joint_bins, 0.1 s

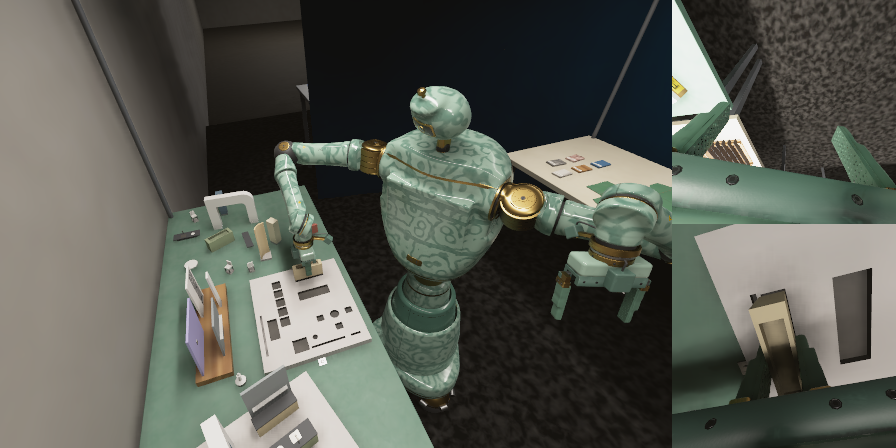R joints 103 62 -121 122 -125 79 -111, 386 -291 56, 0 0 -100, 50 86 0, 25. L joints 65 96 -19 125 164 -151 131, 313 453 367, 20 16 -97, -60 80 0, 110. Torso joints 324. Base. Camera 910 368 908, -57 -55 -62, -67 74 -5

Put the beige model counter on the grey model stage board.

126 127 128 127 127 127 129 0 128 128 128 128 128 128 128 255 128 128 128 128
